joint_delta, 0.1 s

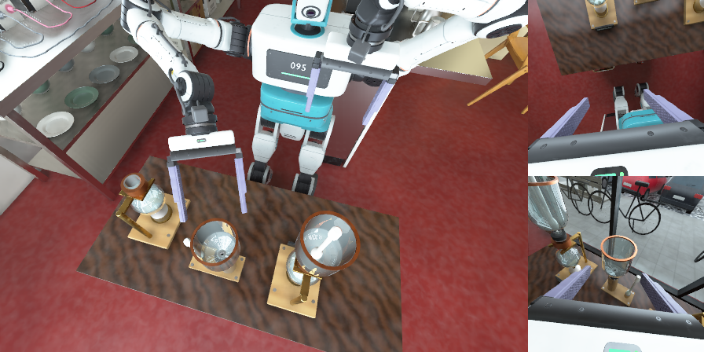R joints 125 33 -113 95 85 -42 -135, 647 -71 242, 71 35 -61, 44 -90 -1, 118. L joints 153 30 -112 94 143 -100 59, 348 135 318, 0 0 -100, 0 -100 0, 128. Torso joints 280. Base. Camera 806 80 721, -50 -13 -86, -29 96 2

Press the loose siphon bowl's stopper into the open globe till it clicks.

R463456508428507513473500 B500500500
